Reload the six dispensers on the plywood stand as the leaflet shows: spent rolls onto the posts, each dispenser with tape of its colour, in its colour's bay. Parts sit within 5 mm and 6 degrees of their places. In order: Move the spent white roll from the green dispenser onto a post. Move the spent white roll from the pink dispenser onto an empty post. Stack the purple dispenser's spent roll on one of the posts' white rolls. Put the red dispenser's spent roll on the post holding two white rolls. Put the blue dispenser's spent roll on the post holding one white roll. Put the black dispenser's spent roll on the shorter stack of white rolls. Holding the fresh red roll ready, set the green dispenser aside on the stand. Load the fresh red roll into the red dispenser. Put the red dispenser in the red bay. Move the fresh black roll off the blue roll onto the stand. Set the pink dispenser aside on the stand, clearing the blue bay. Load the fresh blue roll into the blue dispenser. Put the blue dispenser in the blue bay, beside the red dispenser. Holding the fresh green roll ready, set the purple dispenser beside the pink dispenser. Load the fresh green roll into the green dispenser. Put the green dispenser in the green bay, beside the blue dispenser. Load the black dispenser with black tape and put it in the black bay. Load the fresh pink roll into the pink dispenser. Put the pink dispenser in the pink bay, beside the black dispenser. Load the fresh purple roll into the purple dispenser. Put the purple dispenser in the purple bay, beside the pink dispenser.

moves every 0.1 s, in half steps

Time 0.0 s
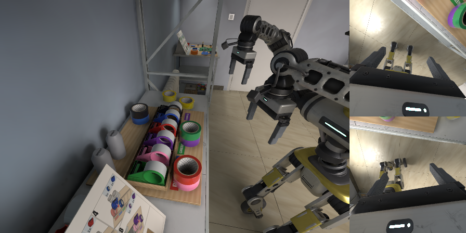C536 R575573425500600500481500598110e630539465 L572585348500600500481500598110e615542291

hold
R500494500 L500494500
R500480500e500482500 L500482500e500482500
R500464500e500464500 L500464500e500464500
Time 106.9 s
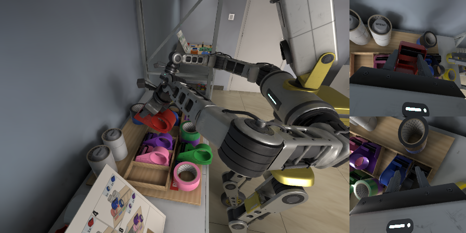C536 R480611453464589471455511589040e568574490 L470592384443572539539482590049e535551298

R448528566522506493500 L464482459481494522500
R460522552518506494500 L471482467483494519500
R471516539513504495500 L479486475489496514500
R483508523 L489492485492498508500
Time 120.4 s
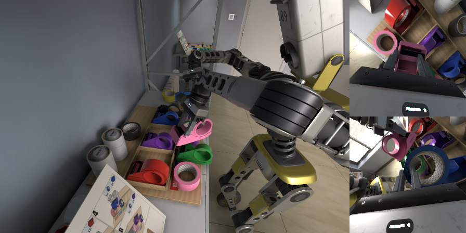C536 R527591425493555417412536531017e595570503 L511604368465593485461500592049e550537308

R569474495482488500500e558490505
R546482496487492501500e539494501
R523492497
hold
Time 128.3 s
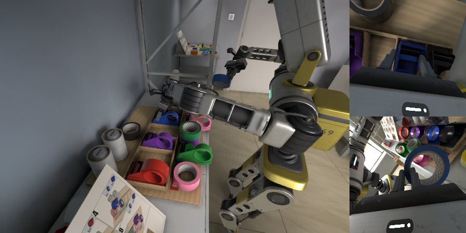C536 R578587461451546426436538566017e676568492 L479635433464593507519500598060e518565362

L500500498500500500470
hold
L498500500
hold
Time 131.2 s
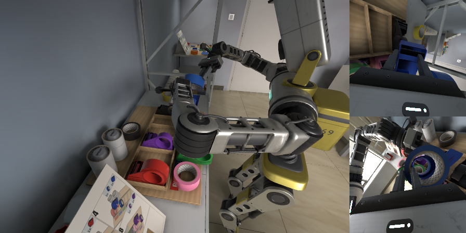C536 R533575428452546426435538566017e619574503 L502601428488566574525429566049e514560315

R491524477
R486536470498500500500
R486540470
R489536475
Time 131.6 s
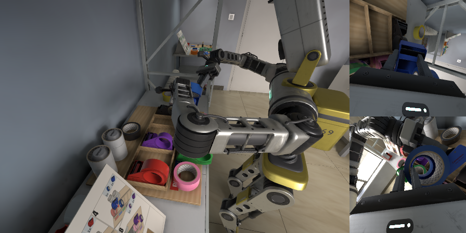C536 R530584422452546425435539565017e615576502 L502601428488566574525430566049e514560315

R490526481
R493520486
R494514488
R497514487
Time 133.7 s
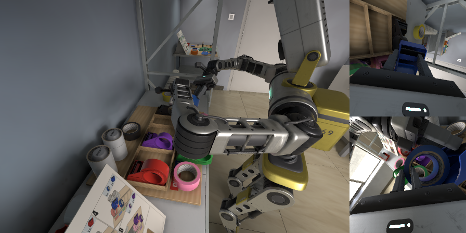C536 R527593414451546426435538566017e609579500 L501602428488566575526429566049e514560315

hold
R500502500
hold
hold
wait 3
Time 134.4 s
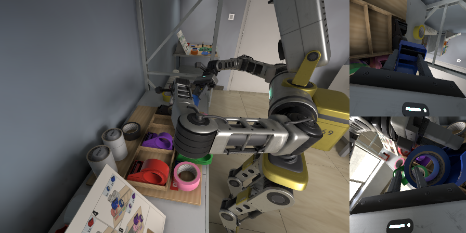C536 R527593414451546426435538566034e609579500 L502601428488566575525429566049e514560315

hold
R501494504 L500496490
R506486510500498500500 L501492478498498502500
R510480512505498497500 L499486459495498503500
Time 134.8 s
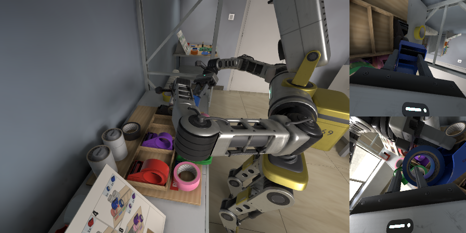C536 R528592415452546426435538566034e610579501 L502600424487566574526431567049e514560313

R511480513512500494500 L499482442495496505500
R507500495518500492500 L493478423492494508500
R502528472527500490500 L488478407487492511500
R499542457531500489500 L478482397482490514500e537490426
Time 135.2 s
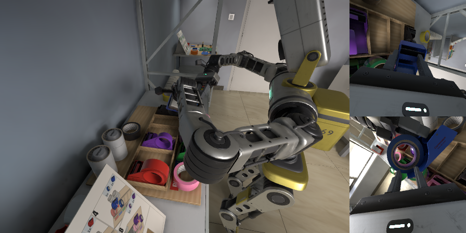C536 R529594413456561434437531571034e606573499 L499596406478570567528438574049e519559300

R498544454531502489506 L469486393480488518500e540492433
R498544456531502489500 L462490395477488521500e538500441
R499544459531500489500 L455496398474486523500e534506450
R499544459531500489500 L450502403474486523500e530512458
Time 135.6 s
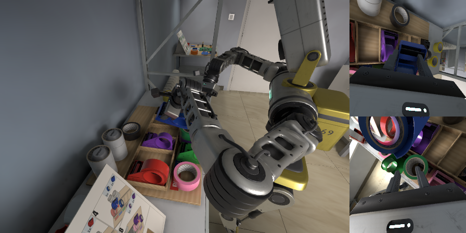C536 R529604403462579452440519578040e592565491 L490594383459575551529457586049e528558286

R499544459534500487500 L451504407474486523500e529510461
R499542459534500487500 L453512418474484523500
R499540459531502489500 L452526430476484523500
R498536465526502492500 L452546450476486523500
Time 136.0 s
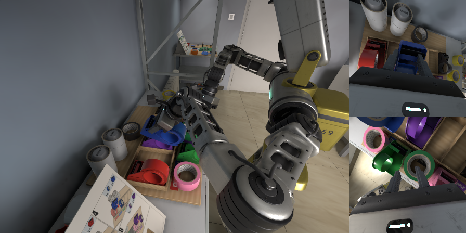C536 R528613394469591473442504581040e577559476 L480599366440574532525479595049e532561280

R500528471520500492500 L453560471474486523500
R502516484512500494500 L461566489477488519500
L470562504484490515500
R500500498 L480548508489494512500
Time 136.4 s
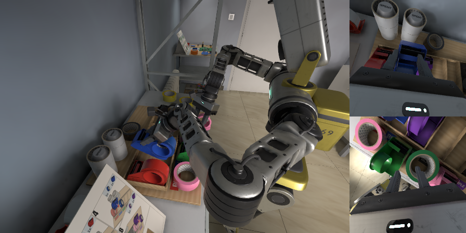C536 R528616391472594480442500581040e572557468 L472613364428568516518496598049e527564285

R500500500500500500500 L488532508492496506500
L493518505495498503500e488496518
L498508502
hold
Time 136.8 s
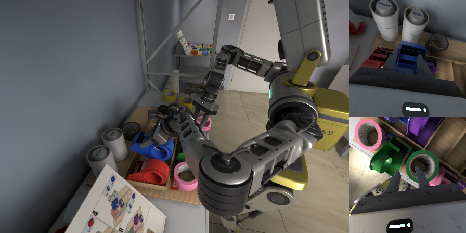C536 R528616391472594480442500581040e572557467 L470616365426566513517500599049e524564289

L500500500
L500500500
hold
hold
R500510500 L502508500
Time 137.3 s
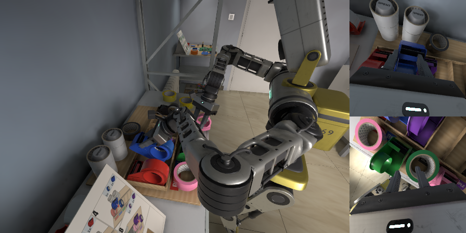C536 R528616391472594480442500581040e572557468 L470617365426566513517500599049e524564289

R500524500 L502520500
R502538498e495512495 L502528500
R502546498 L502530500502500498500
R502542500 L500530498500500492500
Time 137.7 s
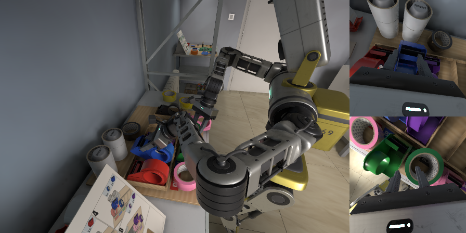C536 R528624390472594480442500581040e571560467 L470623365426566513517499599049e524566290

R500532500 L498528500498500481500
R500520500 L496528501496500472500
L496528499495500468500
L498526502495500466500e489486522
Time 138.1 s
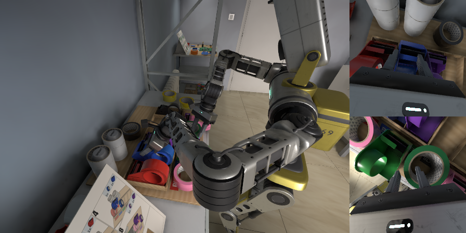C536 R528629390472594480442500581040e570563467 L469629365438577511517499599049e522566292

L498524502493500466500
L498518502494500470500
R500500500 L498514500497500479500
L498508500497500485500
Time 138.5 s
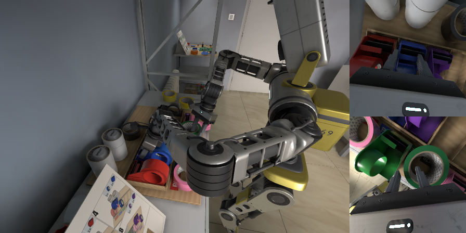C536 R528629391472594480442500581040e570563467 L469634365459591508517499599049e519564297

L498506502499500487500
L498504502500500492500
hold
hold
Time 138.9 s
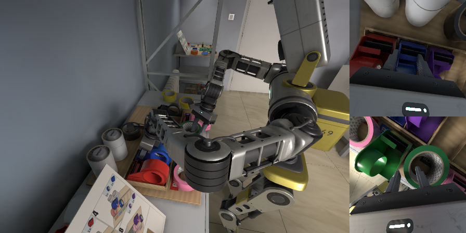C536 R528629391472594480442500581040e570563467 L468635365464593507517498599049e518565299

R500498500500500500460
R500500500
hold
hold
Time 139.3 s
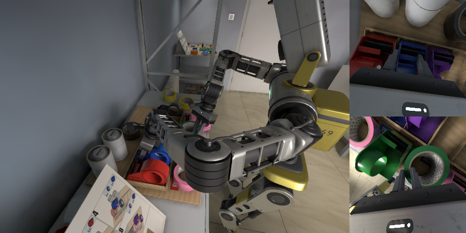C536 R528629390472594480442500581016e570563467 L468635365464593508517498599049e518565299

hold
hold
L500502500500498500511
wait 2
L500502500
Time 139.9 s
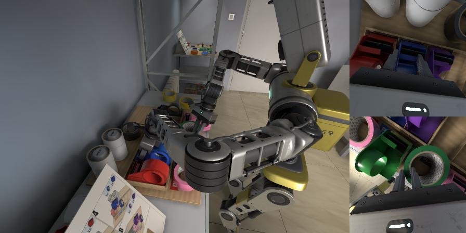C536 R528629390472594480442500581016e570563467 L468635365464593507516499599049e518565299

hold
hold
hold
hold
R500496500 L500496500
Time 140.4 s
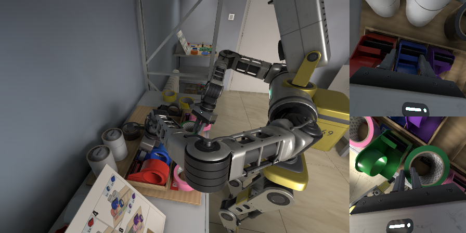C536 R528629390472594480442500581016e570563467 L468635365464593507516498599060e518565299

R500482500 L506484499
R500458500 L513468499
R502432500497500503500e512462509 L517446498
R506418510493500505500 L519436506
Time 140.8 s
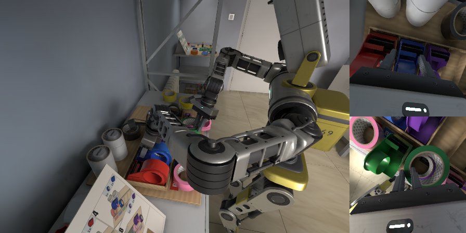C536 R528620391472594479442501581016e572559468 L470628365464593507516498599060e520562297

R518426539488502508500 L521452542498500500500
R532444567484504509500 L522478577e476476562
R541460583482504508500 L520492586498500502500e476476572
R544472586482504508500 L516496575
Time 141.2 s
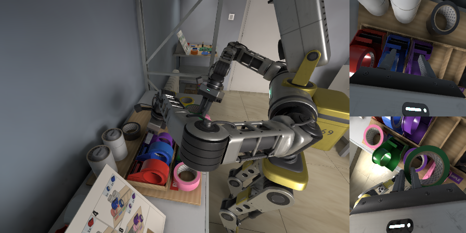C536 R535607403465589469444507582016e586556485 L475621379464593506516500599060e516557307

R547478584481504510500 L513498552
R546480586481504510500e628528576 L509500535
R546480586482504508500e636528561 L504500517
R544478586482504508500e638532543 L501500504
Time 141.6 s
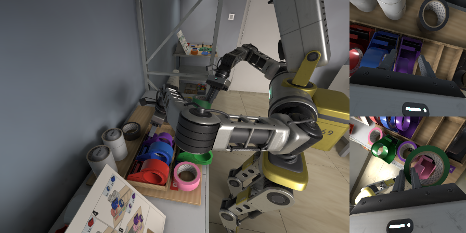C536 R544603420459581459445514583016e614563501 L477621387463593506516500599060e514557315

R544478586482504508500e643530528
R544478586481504510500
R546478588481504510500
R546478588482504508500
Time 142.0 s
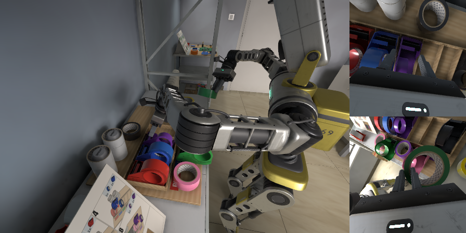C536 R556597442451570448447523581016e645570504 L477621387463593506516500599060e514557315

R544478588482504508500
R544478588482506508500
R545478590482504508500
R544476588481504510500
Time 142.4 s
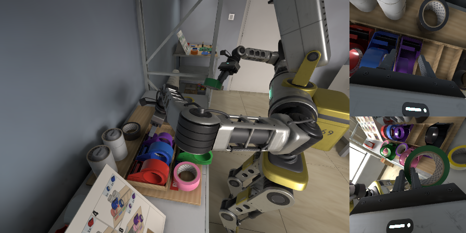C536 R566592461445558440448531579016e667572497 L477621387463593506516500599060e514557315

R539478581484504509500
R535482571486504507500
R527488553488502506500
R517492535493502505500
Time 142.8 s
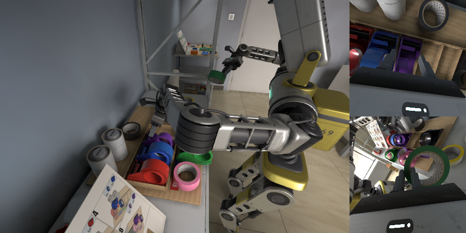C536 R574588477440548436448537577016e676572493 L477621387463593506516500599060e514557315

R508496518
R505498507498500500500
hold
hold
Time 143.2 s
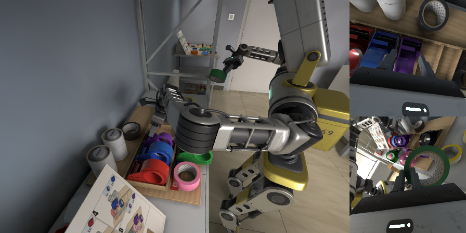C536 R575588479439546435448538576016e676572492 L477621387463593506516500599060e514557315

L500502500
L496512501
L491522502498502500500
L485532501
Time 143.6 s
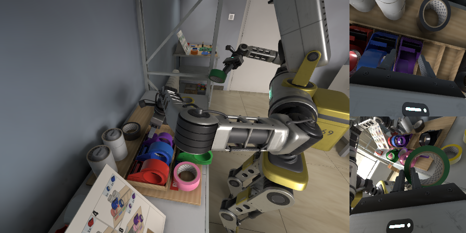C536 R575588479439546435448538576016e676572492 L476624387463593506516500599060e514558316

L483540502500502500500
L483540502
L485538503
L489528504
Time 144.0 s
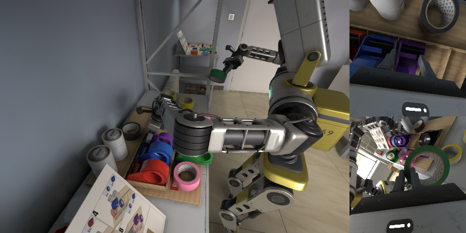C536 R575588479439546435448538576016e676572492 L472633388464593506517500599060e513562318

L492518500
R500498500 L496510499
hold
hold
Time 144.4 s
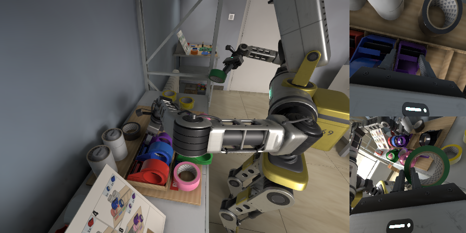C536 R575587479439546435448538576016e676572492 L471635388464593506517500599060e512564319

L500500500500500500470
hold
hold
hold
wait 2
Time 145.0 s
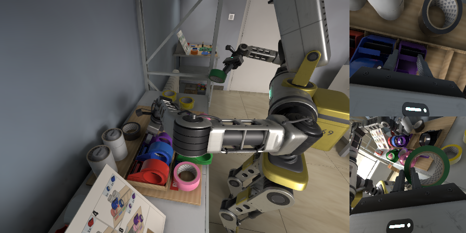C536 R575587479439546435448538576016e676572492 L471635388464593506517500599049e512564319

L500482500
L502464502
L505446505e504472499
Re500508500 L511438513e505466503
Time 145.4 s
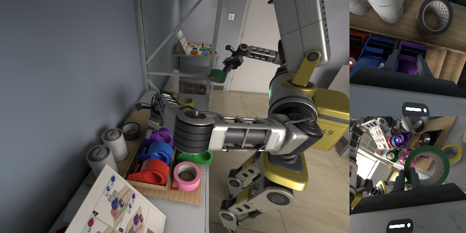C536 R575587479439546435448538576016e676572492 L472628388464593506517500599049e513561318

L527432533e504464517
L542428548e503464531
L551428557e505462542
L554430561e508462547
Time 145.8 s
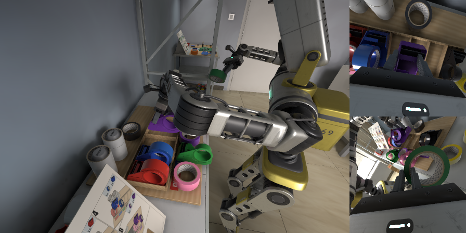C536 R575588479439546435448538576016e676573492 L480613398464593506517500598049e514552324

L557440566e508466555
L560450569e511468562
L565466574
L569478577
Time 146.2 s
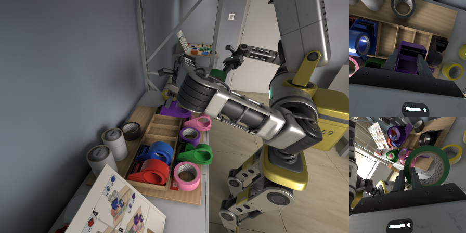C536 R575588479439546435448538576016e676573492 L496601415464593506517500599049e516546338

L570490579
L570496579e525490581
L570500579e531492583
L570500579e535498584
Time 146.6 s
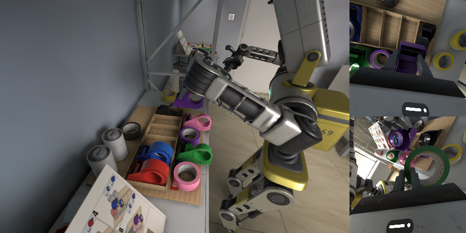C536 R575588479439546435448538576016e676573492 L511600433464593506517501599049e522544356

L568506579502500500500e539502583
L567516577
L559542567
L546568551500500500500
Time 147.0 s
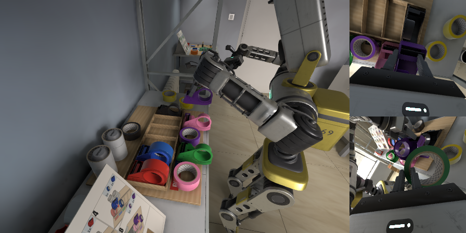C536 R575588479439546435448538576016e676573492 L525607449463593506517500599049e530547374

L526584530
L513586513
L503568503e498532510
L500544498e499518506
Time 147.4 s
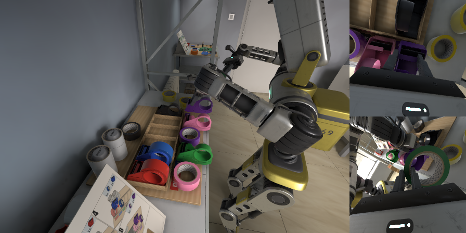C536 R575588479439546435448538576016e676573492 L528624452463593506517500599049e532556380

L500520498e500506502
L500506500
hold
hold
L500508500
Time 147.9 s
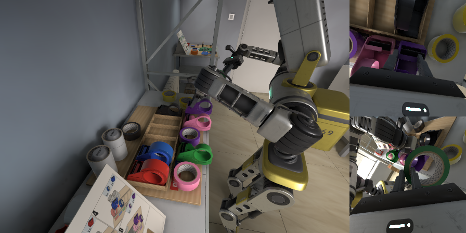C536 R575587479439546435448538576016e676573492 L528625452463593506517500599049e532557381

L500518500
L500524500500498502500
L500526498
L500524498502500500500
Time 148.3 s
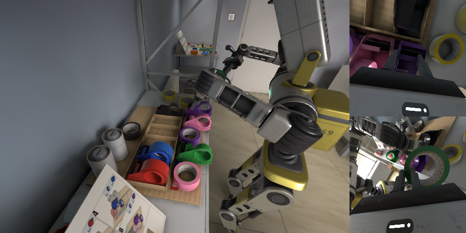C536 R575587479439546435448538576016e676573492 L528630452462593505516501599049e532560382

L500522500
L500520500
L500516500
hold
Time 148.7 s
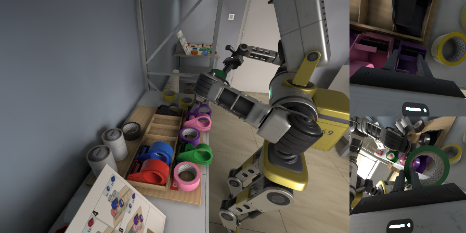C536 R575587479439546435448538576016e676573492 L528635452462592506516500599049e532562382

hold
hold
L500502500500500500511
hold
hold
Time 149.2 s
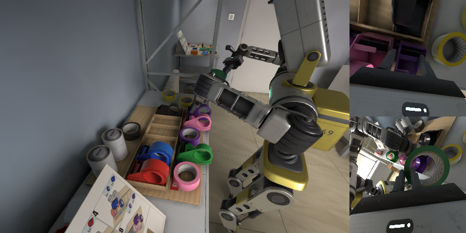C536 R575587479439546435448538576016e676573492 L528635452463593506516500599060e532563382

hold
L504490499
L511476498
L513462487
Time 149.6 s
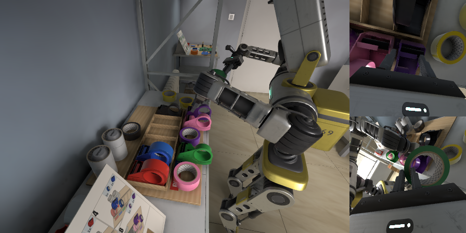C536 R575588479439546435448538576016e676573492 L529632451463593506516500599060e532561382

L512452464e484458470
L504456437500502500500e472452451
L493472414e460460430
L485486402498502500500e457472419
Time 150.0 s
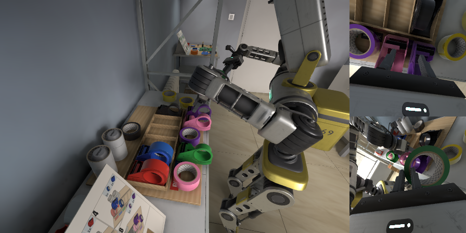C536 R575587479439546435448538576016e676573492 L530624439462592507517499599060e526552371

L484488398498502500500e462474414
L484488398498502500500e467474409
R500498500502500502500 L484488398498502498500e474478406
L485488400498502498500
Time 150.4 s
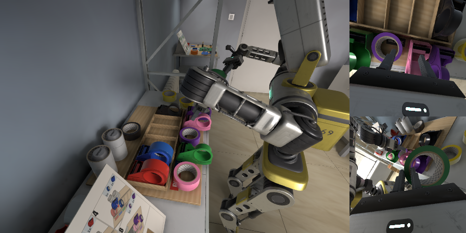C536 R575587479439546435448538576016e676573492 L526621414463593508519499598060e518546350

R500500500 L485490400498502500500
R500500500500500500500 L484488398498502500500
L484488398498502500500
L485488402500502500500e510496392
